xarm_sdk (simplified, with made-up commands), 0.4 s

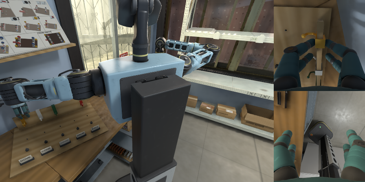R 347 -300 271, 0 0 -100, -68 -73 0, 112, tips 19 -66 131, 19 66 131, -19 66 131, -19 -66 131. L 469 602 107, 0 0 -100, 98 19 0, 15, tips 18 17 131, 19 -14 133, -19 -22 131, -19 22 131. Base. Camera -417 240 676, 77 -37 -52, -43 -90 0
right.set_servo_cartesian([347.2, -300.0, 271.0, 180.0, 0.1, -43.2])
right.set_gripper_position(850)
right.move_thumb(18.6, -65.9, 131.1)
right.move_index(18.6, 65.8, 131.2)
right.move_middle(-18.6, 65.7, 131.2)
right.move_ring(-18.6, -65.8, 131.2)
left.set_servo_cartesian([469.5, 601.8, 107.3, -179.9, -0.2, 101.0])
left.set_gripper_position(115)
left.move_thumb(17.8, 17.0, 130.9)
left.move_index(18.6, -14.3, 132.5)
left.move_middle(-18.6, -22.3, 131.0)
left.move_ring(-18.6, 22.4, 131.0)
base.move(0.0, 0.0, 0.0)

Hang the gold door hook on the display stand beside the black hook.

right.set_servo_cartesian([347.2, -300.0, 271.0, 180.0, 0.2, -43.2])
right.move_index(18.6, 65.7, 131.2)
right.move_ring(-18.6, -65.7, 131.2)
left.set_servo_cartesian([469.8, 601.6, 134.4, -180.0, -0.1, 101.0])
left.set_gripper_position(4)
left.move_thumb(17.7, 11.5, 129.1)
left.move_index(18.6, -6.0, 129.9)
left.move_ring(-18.6, 22.3, 131.0)
base.move(0.0, -0.1, 0.0)
